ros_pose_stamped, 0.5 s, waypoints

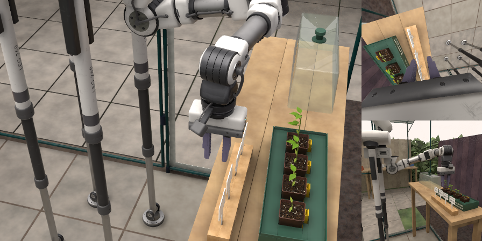R 605 -374 198, 1 1 -100, -99 -17 -1, 28. Base. Camera 891 -1147 958, -33 70 -63, 90 43 0
pose: {position: {x: 0.6053, y: -0.3743, z: 0.1983}, orientation: {x: -0.765, y: 0.644, z: -0.002, w: 0.005}}
gripper: {position: 0.0276}
base: {forward: 0.0000, left: 0.0000, turn_left: 0.000}

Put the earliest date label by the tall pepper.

pose: {position: {x: 0.6294, y: -0.3393, z: 0.1426}, orientation: {x: -0.765, y: 0.644, z: -0.001, w: 0.005}}
base: {forward: -0.0001, left: -0.0002, turn_left: 0.000}
